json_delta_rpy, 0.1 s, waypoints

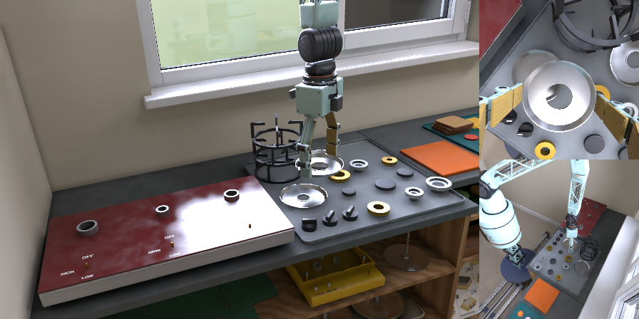R 230 -565 864, -1 -1 -100, -84 -54 1, 137. Base. Camera 749 416 1409, -25 -87 -43, -95 31 -7

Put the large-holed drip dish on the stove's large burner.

{"arm": {"position": {"x": 94.7, "y": 32.3, "z": 0.0}, "rotation": {"roll": 0.2, "pitch": -0.2, "yaw": -5.3}, "grip": 0.74}, "base": {"forward": 0.3, "left": 0.0, "turn_left": 0.0}}
